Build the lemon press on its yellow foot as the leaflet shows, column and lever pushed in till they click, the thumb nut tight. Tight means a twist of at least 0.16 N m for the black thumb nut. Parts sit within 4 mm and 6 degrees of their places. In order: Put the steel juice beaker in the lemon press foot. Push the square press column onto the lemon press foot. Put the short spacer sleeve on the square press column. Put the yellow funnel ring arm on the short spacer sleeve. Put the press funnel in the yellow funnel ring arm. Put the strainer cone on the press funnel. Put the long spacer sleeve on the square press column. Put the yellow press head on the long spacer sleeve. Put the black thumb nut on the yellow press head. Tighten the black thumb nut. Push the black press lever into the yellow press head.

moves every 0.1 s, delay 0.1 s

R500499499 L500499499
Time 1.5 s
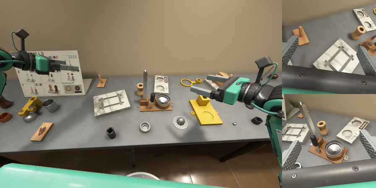C546 R556566333443534575580501560110e634617252 L413566365553553566581490443110e348597268

R500497499 L500497499
R501493499e500493500 L500492499e500493501
R501486499e499486498 L501485498e500486500
R501479498e499480499 L501479498e500480500
R500474498e500477503 L500475498e499476502
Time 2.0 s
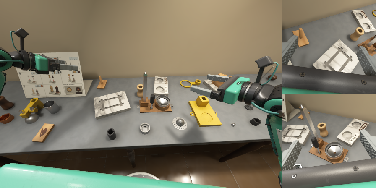C546 R556566333443534575580501560110e634618252 L413565365553553566581490443110e348598268

R500472499e501474506 L500472499e499474503
R500475499e501476503 L500474499e499475502
R501478499e500479500 L500477499e500478501
R501479499e499480500 L501479499e501480501
R501479499e499480500 L501478499e501480501
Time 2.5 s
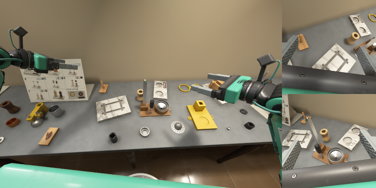C546 R556564333443534575580501560110e634617254 L413564365553553566581490443110e347596269

R500478499e500479501 L500477499e500478501
R500478499e500479500 L500478498e500479500
R500477498e500479500 L500478498e500479500
R501478498e499479500 L501478499e500479501
R501479499e499480500 L501478499e500479501
